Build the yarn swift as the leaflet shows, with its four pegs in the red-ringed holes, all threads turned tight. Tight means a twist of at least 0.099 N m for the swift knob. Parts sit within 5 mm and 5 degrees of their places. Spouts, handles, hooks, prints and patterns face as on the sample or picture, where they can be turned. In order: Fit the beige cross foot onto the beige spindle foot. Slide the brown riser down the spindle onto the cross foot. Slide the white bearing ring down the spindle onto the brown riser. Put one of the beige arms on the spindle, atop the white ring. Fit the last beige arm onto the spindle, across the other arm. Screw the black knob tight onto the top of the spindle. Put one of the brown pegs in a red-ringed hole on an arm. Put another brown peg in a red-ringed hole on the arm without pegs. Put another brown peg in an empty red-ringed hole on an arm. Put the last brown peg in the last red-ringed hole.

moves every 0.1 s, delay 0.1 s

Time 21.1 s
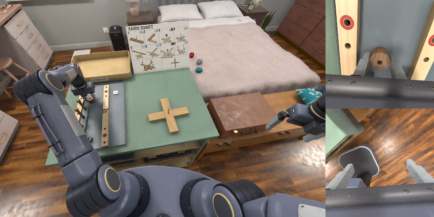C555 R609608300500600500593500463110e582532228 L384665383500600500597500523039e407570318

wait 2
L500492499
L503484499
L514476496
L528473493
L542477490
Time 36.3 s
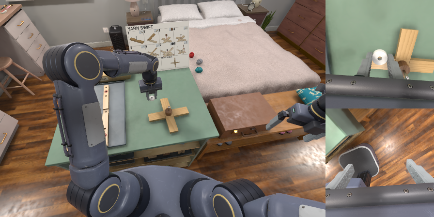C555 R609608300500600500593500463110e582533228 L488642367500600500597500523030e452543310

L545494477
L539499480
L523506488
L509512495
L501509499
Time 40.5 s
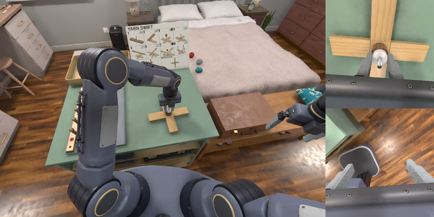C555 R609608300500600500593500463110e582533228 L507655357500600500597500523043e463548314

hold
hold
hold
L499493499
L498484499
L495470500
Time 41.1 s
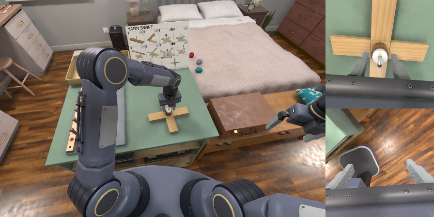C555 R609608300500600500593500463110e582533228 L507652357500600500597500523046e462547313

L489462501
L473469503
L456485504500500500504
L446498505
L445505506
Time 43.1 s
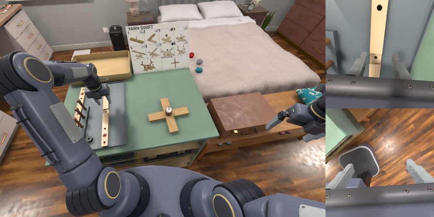C555 R609608300500600500593500463110e582533228 L412654369501600500598499521050e418549306

hold
hold
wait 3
L501499499
L502499499
hold
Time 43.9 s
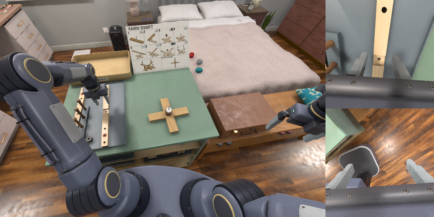C555 R609608300500600500593500463110e582533228 L411654369500600500598500521050e418549306

hold
hold
L499505499
L499512499e496507505
L499521500e495511509
L500526500
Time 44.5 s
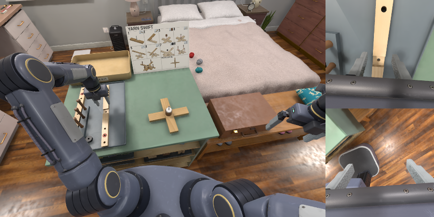C555 R609608300500600500593500463110e582533228 L411657369500600500598500521050e416551308

L500523499
L500517499
L500507499
L500502499
hold
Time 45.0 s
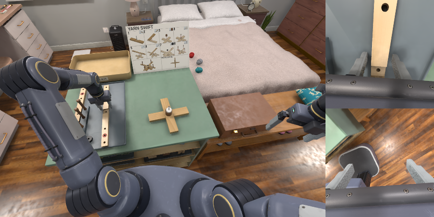C555 R609608300500600500593500463110e582533228 L412666369500600500598500521050e416555312

L500499499500500501460
L500499499500500501460
L500499499500500500460
hold
L500499500500500500460
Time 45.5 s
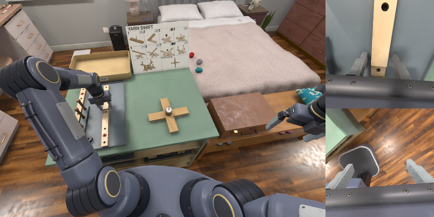C555 R609608300500600500593500463110e582533228 L411666369500600500598500521033e416554312

L500499500500500500467
hold
hold
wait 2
L500493499
L502485499500501500500
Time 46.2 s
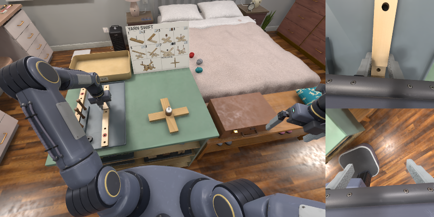C555 R609608300500600500593500463110e582533228 L411666369500600500598500521031e416554311

L511476498501505500500
L522471497500509500500
L533475496500514500500
L541483496500517500500
L542489495500518500500
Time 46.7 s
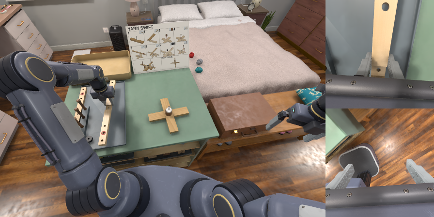C555 R609608300500600500593500463110e582533228 L424654368499600501600500502031e421547306

L544489495499519500500
L543489495499519500500
L543489495500518499500
L542488495500518499500
L544488495500519500500
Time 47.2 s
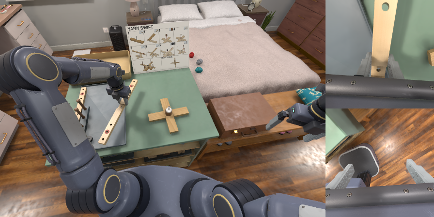C555 R609608300500600500593500463110e582533228 L447649366500600500595500468031e427544306

L543489495500518500500
L544489495500518500500
L542489495500519500500
L543489495500519499500
L543489495500518499500
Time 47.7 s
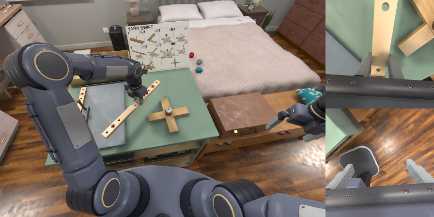C555 R609608300500600500593500463110e582533228 L472643363500600500576500435031e434543307

L543488495500518500500
L543488496500518500500
L542489495500518500500
L543489495500519500500e516506510
L542489495500519500500
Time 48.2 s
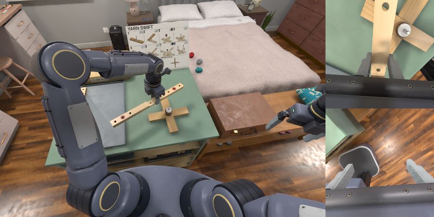C555 R609608300500600500593500463110e582533228 L493638361500600500553500415031e443545311

L542490496500518499500
L542492495500518499500
L535504495500515500500
L529517496500512500500
L516521498500507500500
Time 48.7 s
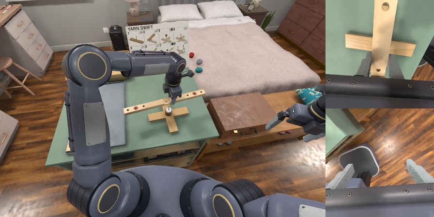C555 R609609300500600500593500463110e582533228 L513639360500600500526500403031e454550317

L506517499
L499509499
hold
hold
hold
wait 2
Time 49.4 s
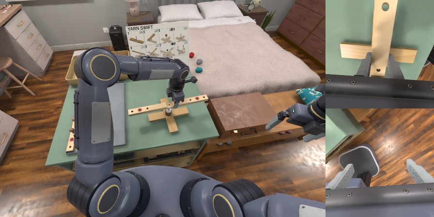C555 R609609300500600500593500463110e582533228 L515644359500600500524500403031e456552319

hold
L498498499
L497498499
L498499499
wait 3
L499500499
L499502499
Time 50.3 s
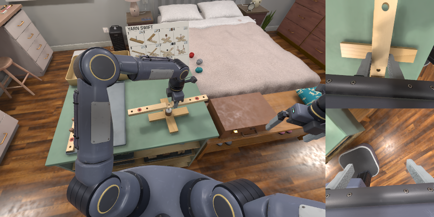C555 R609609300500600500593500463110e582533228 L514644359500600500524500403031e456552319

L499504499
L499504499
L499504500
L499504500
L499505499
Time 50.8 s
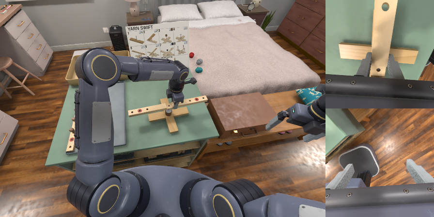C555 R609609300500600500593500463110e582533228 L514647360500600500524500403031e457553320

L499505499
L499504499
L499503499
L499502499
L499500499
